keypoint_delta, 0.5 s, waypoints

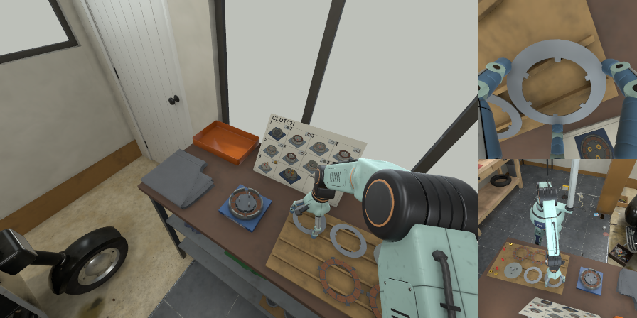R 282 734 414, -1 100 0, 1 0 100, 124, tips 0 -72 147, 60 34 147, -59 34 147. Base. Camera 776, 0 70 72, 100 0 0

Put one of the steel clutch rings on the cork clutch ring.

R435435519503502516503500486t500510502i487491502m513492502 B500500500
